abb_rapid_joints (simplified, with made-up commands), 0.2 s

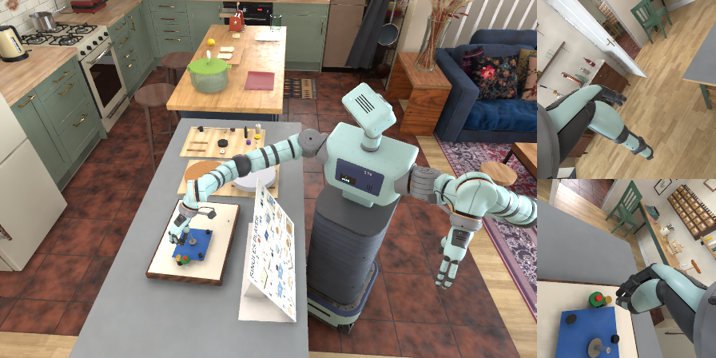R joints 71 55 -26 63 76 -95 54, 684 -406 159, -1 -2 -100, 97 -26 0, 0, tips 13 34 103, 20 45 105, 5 44 105. L joints 114 89 -62 99 129 -118 87, 496 332 391, 0 0 -100, -98 -20 0, 81, tips 13 10 103, 18 -89 104, 3 -90 105. Torso joints 211. Base. Camera 1102 214 1089, -62 -40 -68, -54 84 1
T_ROB_R: MoveAbsJ [70.7,55.3,-26.2,63.1,75.7,-95.0,53.7], v10, fine, tool0;
T_ROB_R: g_MoveTo 0.0;
T_ROB_R: Set_thumb [13.1,34.2,103.4];
T_ROB_R: Set_index [20.0,44.7,105.1];
T_ROB_R: Set_middle [5.5,44.4,104.5];
T_ROB_L: MoveAbsJ [113.8,89.1,-62.0,99.0,128.8,-117.6,86.9], v10, fine, tool0;
T_ROB_L: g_MoveTo 80.6;
T_ROB_L: Set_thumb [12.7,10.3,103.3];
T_ROB_L: Set_index [17.8,-89.0,104.3];
T_ROB_L: Set_middle [3.5,-89.5,105.3];
Set_torso [211.4];
Set_base [0.0,0.0,0.0];

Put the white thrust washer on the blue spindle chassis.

T_ROB_R: MoveAbsJ [69.4,60.0,-25.3,69.2,78.1,-103.4,66.4], v300, fine, tool0;
T_ROB_R: g_MoveTo 31.6;
T_ROB_R: Set_thumb [13.1,16.2,104.4];
T_ROB_R: Set_index [20.0,61.7,105.1];
T_ROB_R: Set_middle [5.5,62.4,105.5];
T_ROB_L: MoveAbsJ [113.7,88.9,-62.1,98.9,128.7,-117.6,86.9], v10, fine, tool0;
Set_base [-0.1,0.0,0.0];
